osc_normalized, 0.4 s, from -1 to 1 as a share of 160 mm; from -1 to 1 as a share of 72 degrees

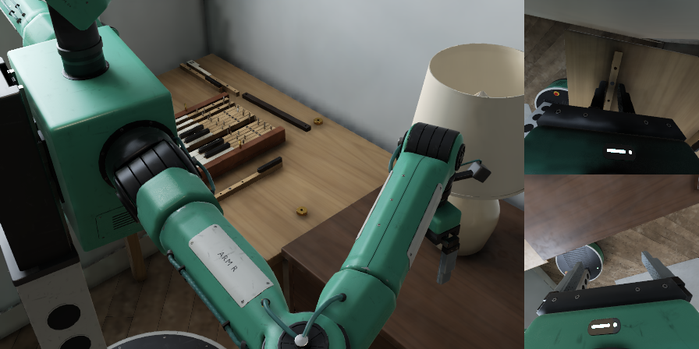R 416 -478 1058, 0 0 -100, 0 -100 0, 110. L 264 732 807, 0 0 -100, 98 17 0, 22. Base. Camera -146 -1037 1824, 36 71 -61, 87 -49 -5

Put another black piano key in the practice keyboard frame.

[0.000, 0.000, 0.000, 0.000, 0.000, 0.000, -1.00, -0.001, 0.001, -0.040, 0.000, 0.000, 0.000, 0.59, 0.000, 0.000, 0.000]
